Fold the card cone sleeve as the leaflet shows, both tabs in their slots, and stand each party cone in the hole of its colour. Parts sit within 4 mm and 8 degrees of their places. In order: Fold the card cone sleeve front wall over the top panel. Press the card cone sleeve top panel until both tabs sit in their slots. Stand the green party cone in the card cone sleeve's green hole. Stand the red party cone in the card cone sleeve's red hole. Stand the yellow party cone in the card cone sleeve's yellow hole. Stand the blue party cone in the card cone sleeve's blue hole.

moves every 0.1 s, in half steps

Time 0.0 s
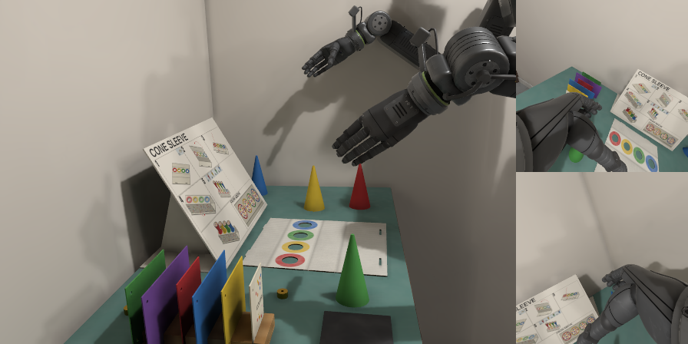C515 R543510574439555442440517578081t513490603i518589604m503590605r489590602l476588586e648522573 L543533433481553583586468540080t513510603i518411604m503411605r489410602l476412586e646515410

R502498500 L502498500
B502503500
B508511499
B517522498
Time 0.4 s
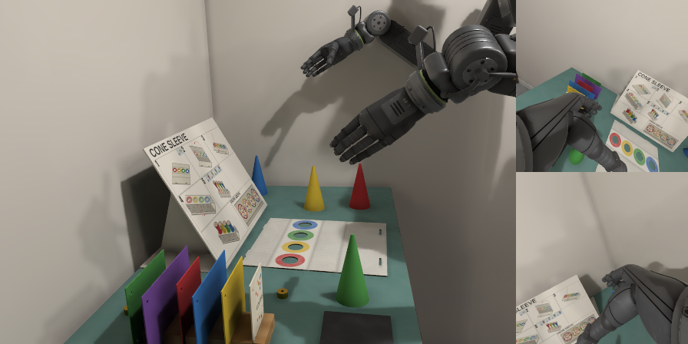C515 R541509573439554442440517578081t513490603i518589604m503590605r489590602l476588586e646522572 L541532432481553583586469540080t513510603i518411604m503411605r489410602l476412586e644515409

B525532497
L488508492 B530540497
B534546496
B537549496
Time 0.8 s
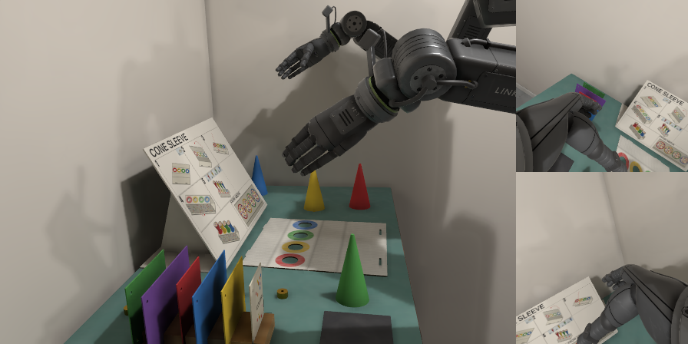C515 R521510561439555443441517579081t513490603i518589604m503590605r489590602l476588586e629522562 L519533421482553583586468539080t513510603i518411604m503411605r489410602l476412586e625515399

R504500501 B537549496
B535546496
B531540496
B525533497
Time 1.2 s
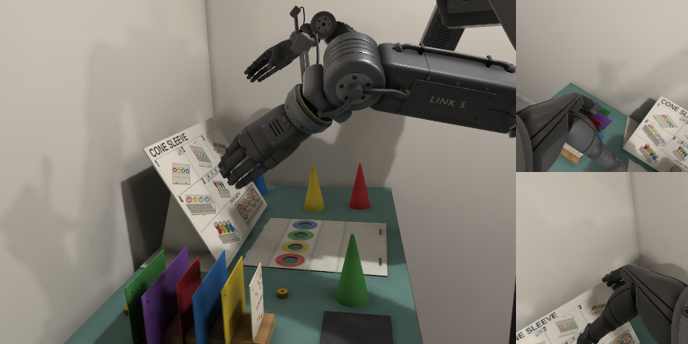C515 R500510551438555444442517580081t513490603i518589604m503590605r489590602l476588586e608522550 L496534410483552583587468538080t513510603i518411604m503411605r489410602l476412586e602515387

B518524498
B510513499
hold
hold
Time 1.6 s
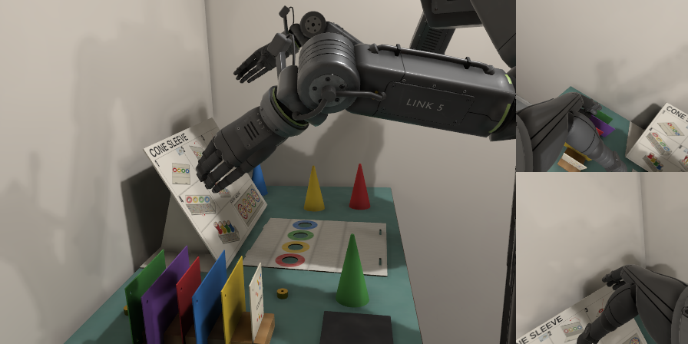C515 R495510549438555444442517580081t513490603i518589604m503590605r489590602l476588586e601522546 L491533408483553583587468538080t513510603i518411604m503411605r489410602l476412586e595515383

hold
hold
hold
hold
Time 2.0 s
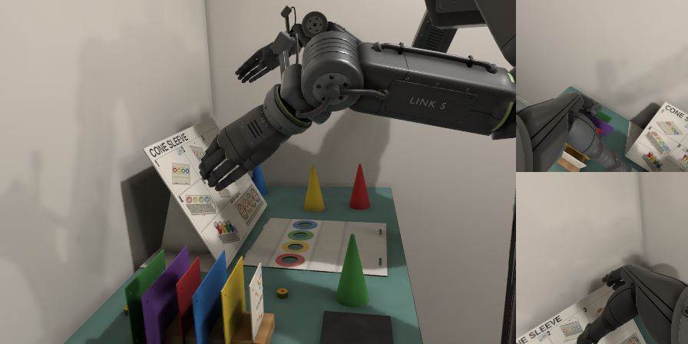C515 R496510549438555444442517580081t513490603i518589604m503590605r489590602l476588586e601522546 L491533408483553583587468538080t513510603i518411604m503411605r489410602l476412586e594515383

hold
hold
hold
hold
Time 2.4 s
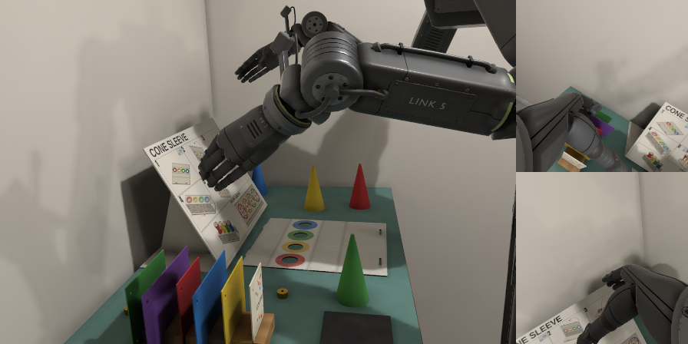C515 R496510549438555444442517580081t513490603i518589604m503590605r489590602l476588586e601522546 L492533408483553583587468538080t513510603i518411604m503411605r489410602l476412586e594515383

hold
hold
hold
Li499500500m500510501r500506501l500501500
